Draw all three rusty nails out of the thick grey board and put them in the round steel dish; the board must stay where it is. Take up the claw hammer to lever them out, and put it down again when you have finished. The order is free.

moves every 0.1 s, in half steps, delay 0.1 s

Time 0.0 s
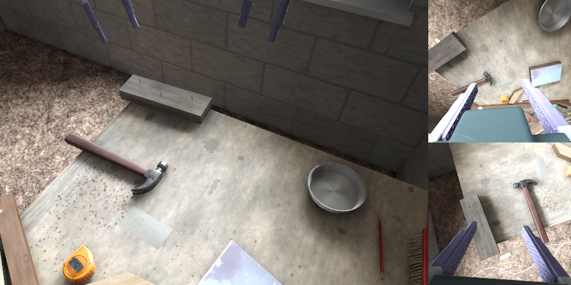C551 R439624438531590470423505436080e395590501 L522607415478593470566491425080e582571455

hold
R500504500 L500504500
R500512500e500512500 L500512500e500512500
R500524500e500524500 L500524500e500524500
R500534500e500536500 L500534500e500536500
R500544500e500542502 L500544500e500542502
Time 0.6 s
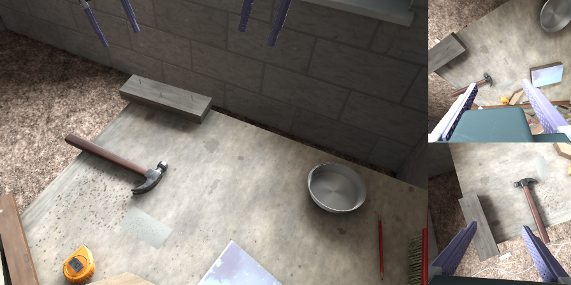C551 R439628438531590470423505436080e395592501 L522611415478593470566491425080e582574455

R500550500e500544502 L500550500e500546504
R500546500e500542502 L500546500e500544502
R500542500e500542500 L500542500e500540500
R500542500e500542500 L500542500e500542500
R500540500e500542500 L500542500e500542500
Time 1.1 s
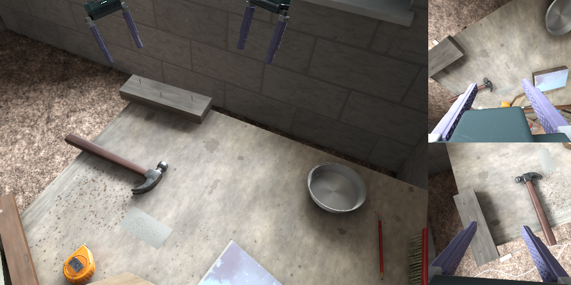C551 R439640438531590470423505436080e395604502 L522623414478593470566491425080e582585456

R500540500e500540500 L500540500e500540500
R500538500e500540500 L500538500e500540500
R500540500e500540500 L500540500e500540500
R500538500e500538500 L500538500e500538500
R500540500e500540500 L500538500e500538500
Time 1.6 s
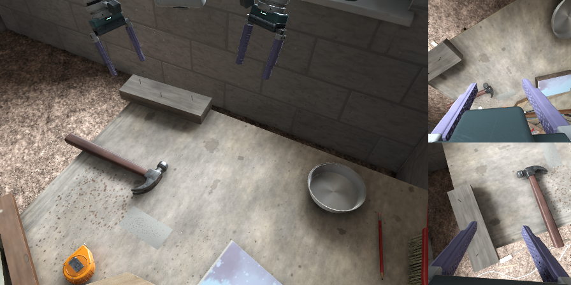C551 R439651438531590470423505436080e395615502 L522634414478593470566491425080e582596456

R500540500e500540500 L500538500e500540500
R500538500e500540500 L500540500e500540500
R500538500e500538500 L500540500e500540500
R500538500e500538500 L500538500e500538500
R500538500e500538500 L500538500e500538500
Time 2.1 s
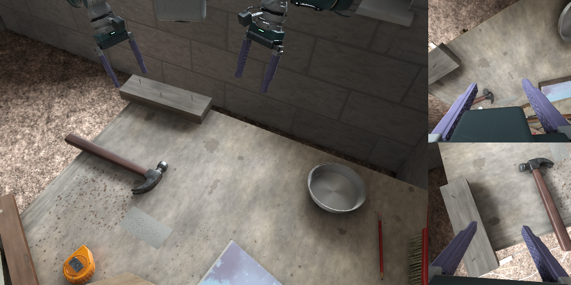C551 R439662438531590470423505436080e395626502 L522645414478593470566491425080e582607456

R500536500e500538498 L500536500e500536498
R500530500e498536496 L500530500e500536496
R500518500e498526496 L500518500e500526496
hold
hold
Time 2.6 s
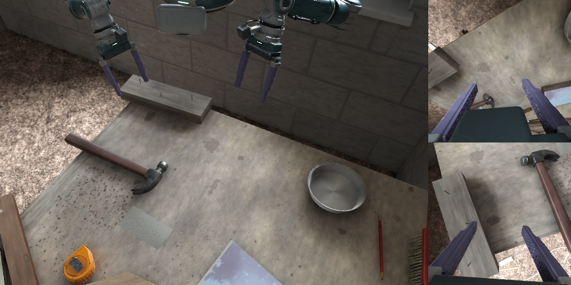C551 R439669438531590470423505436080e395635501 L522652414478593470566491425080e582616455

hold
hold
hold
hold
Le496510498
Le492520496
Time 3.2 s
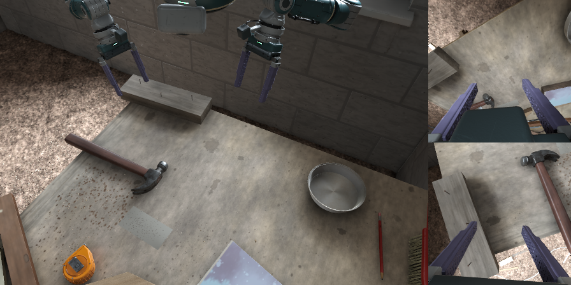C551 R439669438531590470423505436080e395635501 L522652414478593470566491425080e582616455

Le492526496
Le488528493
Le486530493
Le486530493
R498500502502500498460 L494504498500498500480e484524489
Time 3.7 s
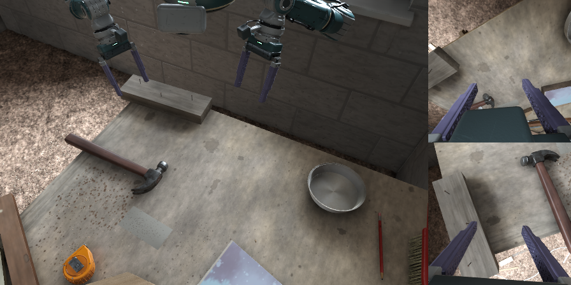C551 R439669438531590470423505436080e395635501 L522652414478593470566492425080e580623454

R498500506504502496460 L484506493500496502500e489510485
R496502508508504492460 L468510489498494504500
R493502512513506489500 L457514484496492504500
R491502516515506489500 L449518480496492506500e485474467
R489502518517506489460 L445520477498490508500e466516462
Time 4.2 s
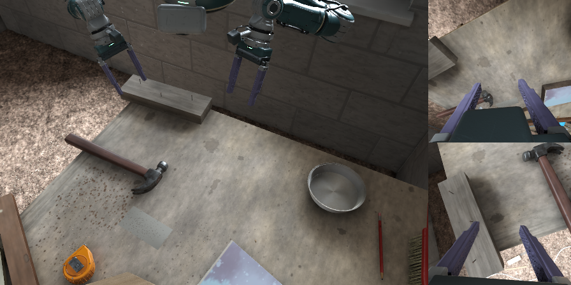C551 R438669440536590476422515439067e394635502 L515655412478592467570491429061e577621449

R489504518519508487460 L439518477498490508500e450536458
R489502518519508485460 L433520475496490508500
R487500521521508481460 L423524470494488508500
R485500525525510479465 L413530468494486510500
R485500527527510479500 L409530466494484510500
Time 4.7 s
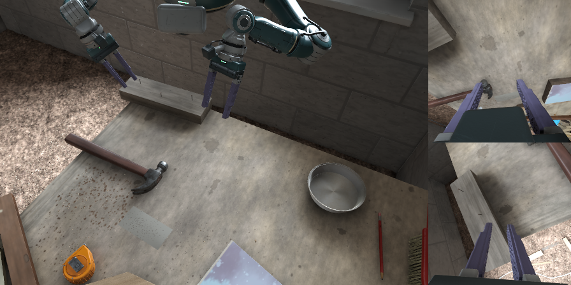C551 R435670446548587489422537450022e393634504 L497661404476589462577494437060e563631438

R487502527527510479500 L411530466494484510500
R487504525525510479500 L409532466494484510500e425520483
R487506523525510481500 L413534468493484512500e430514489
R491514520521510483500 L425538469496486510500e440518497
R497524516517508487500 L439544475496488508500
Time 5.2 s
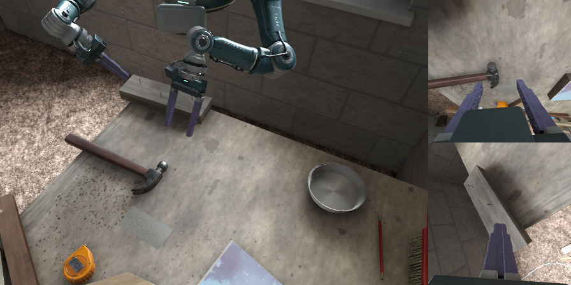C551 R431671453563577503427561469000e393634505 L473670395475585454586498449060e541639433

R503536512510504492500 L455554482496492506500
R508546508506502496500 L471560487498494504500
R510550504 L486560491
R510548500 L496554496
R508540500 L502542498500500502500
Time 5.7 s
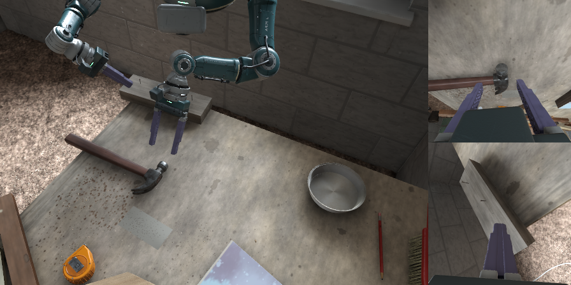C551 R433682455568573507430567476000e395638506 L464684391475583450589499454060e531644435

R504530500500500500500 L502528498
R500518500 L500514498
R500510498
hold
hold
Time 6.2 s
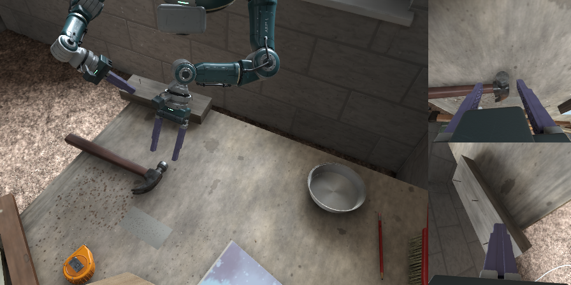C551 R433687455568573507430567476000e397641506 L464689391474583450589500454060e532646437

L502500500
R500506500
R498512500
R498516500
R496518500
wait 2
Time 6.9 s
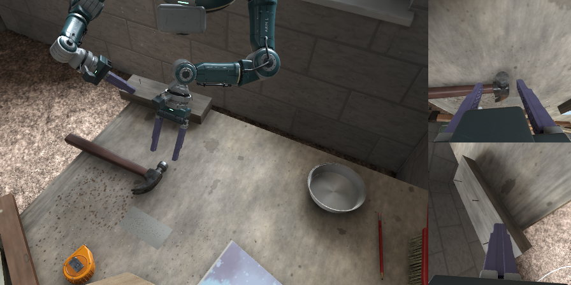C551 R433687455569572507431568476000e397641506 L464689391474583450589500454060e532646437

hold
R496520500 L498504498
L496510494
L492518490
L491522486e490496496
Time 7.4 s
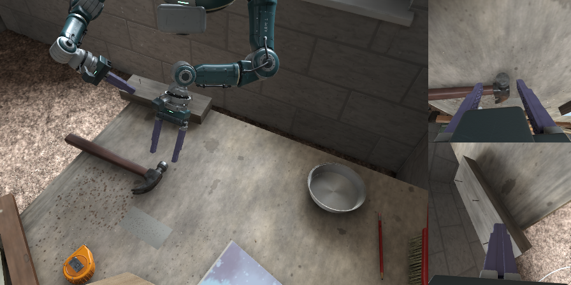C551 R433687455570571508432569476000e397641506 L463691390475583450589500454060e532646437

L493524484500498500500e490490492
L493524484
L492520490
L494512492
L498506494
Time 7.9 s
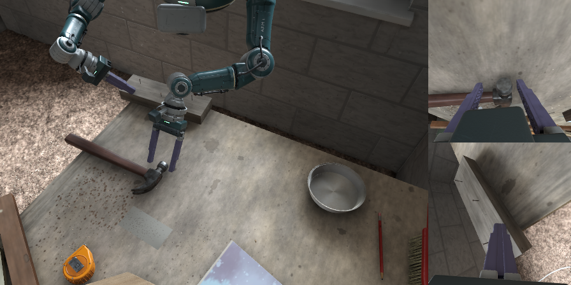C551 R433687455570571508432569476000e397641506 L461697386475583450589500455060e528645436

hold
hold
hold
L502500500500498500460
L502500500500498500460
L500498500500500500460
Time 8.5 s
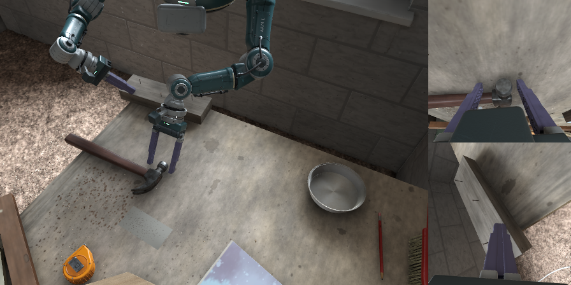C551 R433687455570571508432569476000e397641506 L461697386475583450590500456060e528645437

hold
L500500500500500500460
L500500500500500500460
L498500502500500500465
hold
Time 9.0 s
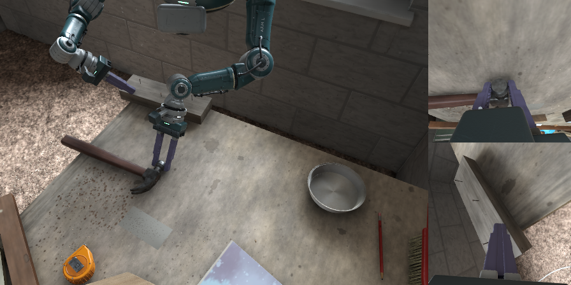C551 R433687455570571508432569476000e397640506 L461697386475583450590500456029e528645437

L500500500
L500500500
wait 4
L508500502500502500500
L516498505500506500500
L530498507500508500500
L540498508500510500500
L550498510500512500500
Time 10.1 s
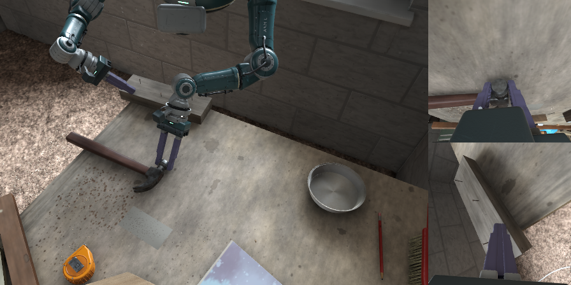C551 R433687455570571508432569476000e397641506 L464697387473583451588500452029e532646437

L557498513500512500500
L561498513500512500500
L559498513500514500500
L559498515500514500500
L559498515500514498500
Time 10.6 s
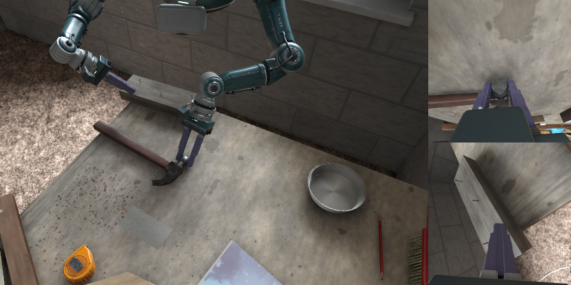C551 R433687455570571508432569476000e397641506 L479697391467583455581501441029e550642439

L554500510500512498500
L546500508500510498500
L534500508500506498500
L522500505500504498500
L512500503
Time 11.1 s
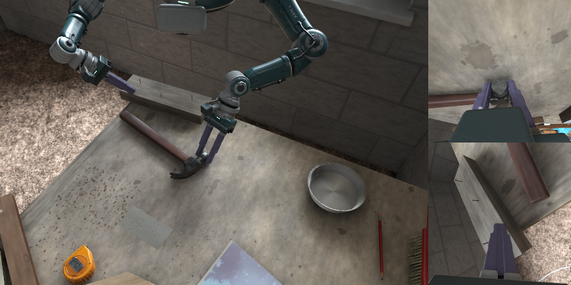C551 R433687455570571508432569476000e397640506 L492697394462583458574501433029e564635442

hold
L502498500
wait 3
L502498498
hold
hold
L502498498500500500527
hold
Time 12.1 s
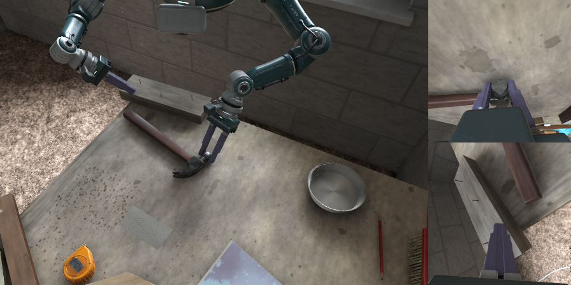C551 R433687455570571508432569476000e397641506 L493697394462583459574500432029e565634442

hold
hold
hold
hold
hold
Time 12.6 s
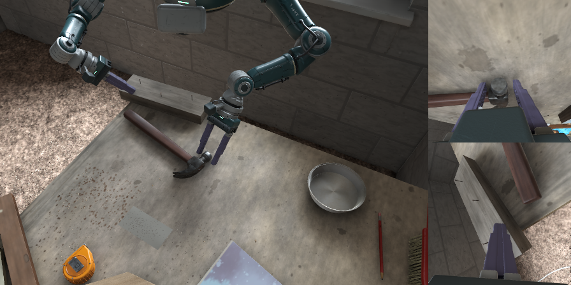C551 R433687455570571508432569476000e397641506 L494697394462583459574500432047e565633442

hold
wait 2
L502496502
L506490506
L508482508
L509474512500496500500
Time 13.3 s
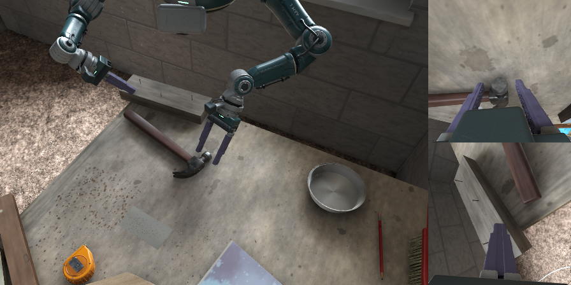C551 R433687455570571508432569476000e397641506 L494696395462583459574500432056e566633442

L505470514500492500500
L499470518502486500500
L491474516502478500500
L479482513504472500500
L471488511504466500500
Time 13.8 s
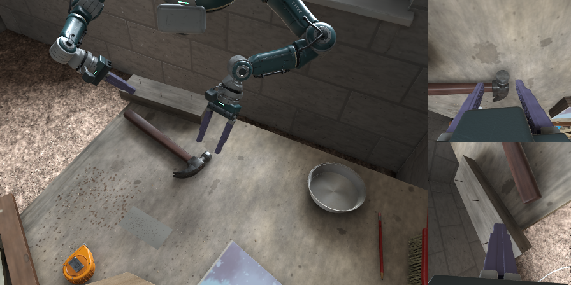C551 R433687455570571508432569476000e397641506 L494688399466583456580501441056e567631443

L467492511504464500500
L467492511504464500500e437538485
L469492511504464500500
L469492511504462500500
L467494513504462498500e427518485
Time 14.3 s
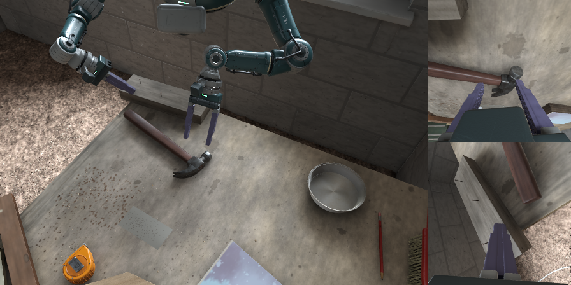C551 R433687455570571508432569476000e397641506 L486686402481585451595503470056e552642439

L467494511504464498500e427504481
L467494511504464500500e431498483
L469496513504464500500e431498487
L469500513504464500500e430494491
L467504513504464500500e434492495
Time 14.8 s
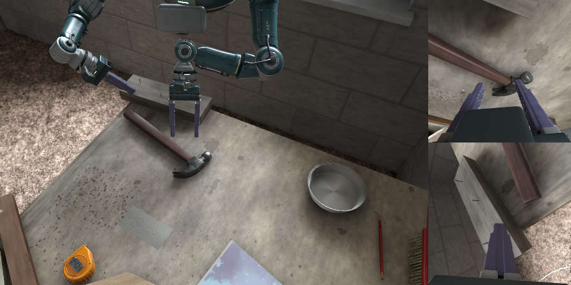C551 R433687455570571508432569476000e397641506 L477684405499587451600503504056e532644435

L467506515504464500500e434490499
L467506515504464500500e436488501
L467508515504464500500e438484503
L467508515504464500500e440482507
L467508515504464500500e442480509
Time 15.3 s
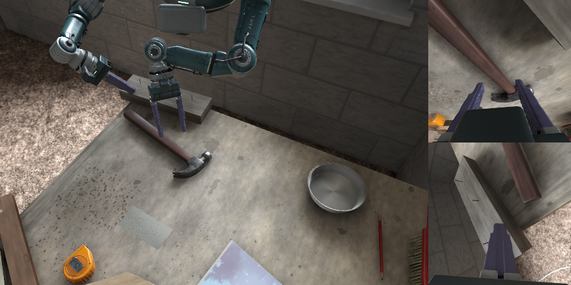C551 R433687455570571508432569476000e397641506 L468686409516589457593502538056e514641435

L467508515504464502500e441478511
L467508515504464502500e443476515
L469508515504468500500e445474518
L473506513502472500500e449472518
L480504509502478500500e461476516
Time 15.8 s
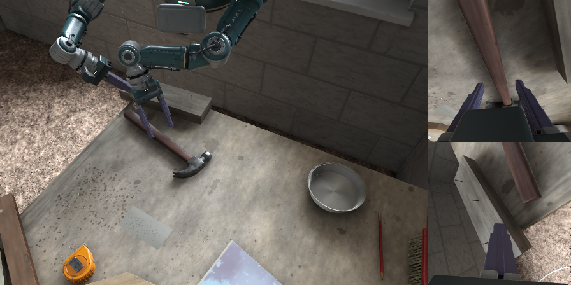C551 R433687455570571508432569476000e397641506 L460688413528590467575500566056e498634439

L484504507502484502500e471480511
L492502504502490502500
hold
hold
L500500500
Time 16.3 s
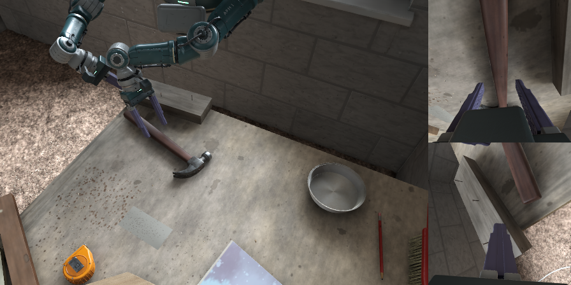C551 R433687455570571508432569476000e397640506 L456689414532591473565500576056e491630441

hold
hold
L498502502
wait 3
L504506496
L506512494
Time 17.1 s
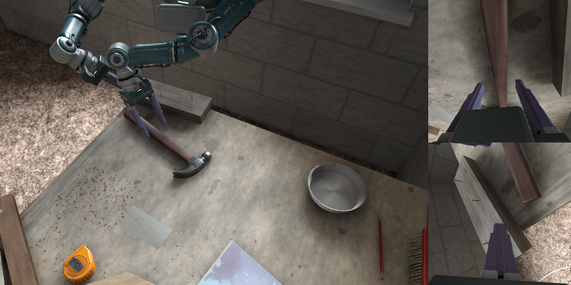C551 R433687455570571508432569476000e397640506 L456689414532591473566500576056e491630441

L508520494e504500494
L510526492e504498492
L512528491498500500500e506500494
L510528492
L508522494
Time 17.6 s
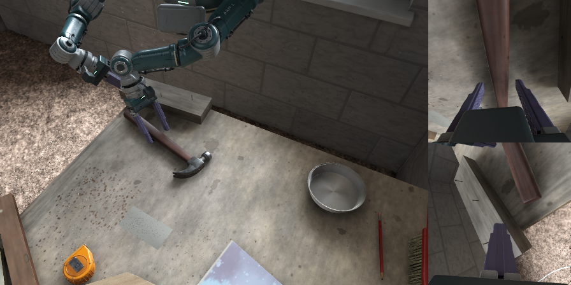C551 R433687455570571508432569476000e397640506 L458695413532591472566500576056e493630440

L506516496
L504508496500502500500
hold
L500500500
hold
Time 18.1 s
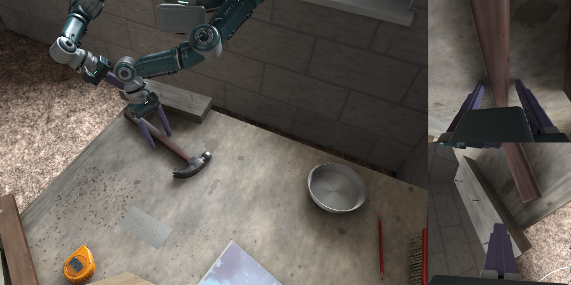C551 R433687455570571508432569476000e397640506 L459698412532590472566500575056e493631441

L500500500500500500460
L500500500500500500460
L500500500500500500460
hold
L500500500500500500460
L500500500500500500460
L500500500500500500464
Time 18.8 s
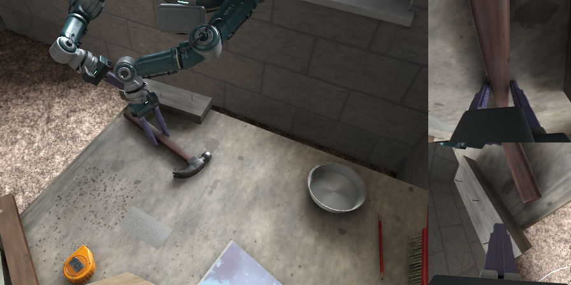C551 R433687455570571508432569476000e397640506 L459698412532590472566500575032e493631441

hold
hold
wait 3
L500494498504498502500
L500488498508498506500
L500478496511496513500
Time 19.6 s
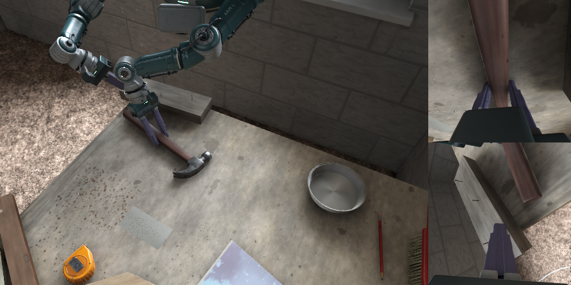C551 R433687455570571508432569476000e397640506 L459697412531591474566500575029e493631440

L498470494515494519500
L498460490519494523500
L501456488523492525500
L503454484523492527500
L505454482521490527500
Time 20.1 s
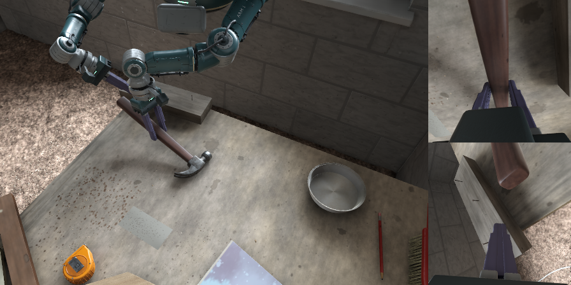C551 R433687455570571508432569476000e397640506 L459688409512599490561500579029e504629432

L507454480521490527500
L507456478521490529500
L511460476521490529500
L513466479517490527500
L507482488509494514500
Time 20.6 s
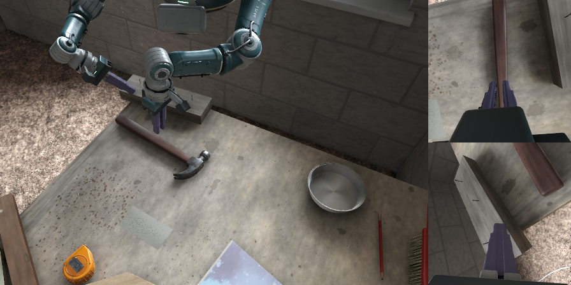C551 R433687455570571508432569476000e397640506 L461676403486599509554500584006e516626426

L502496496
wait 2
L500500500500500500540
L500500500500500500540
L500500500500500500540
L500500500500500500540
L500500500500500500540
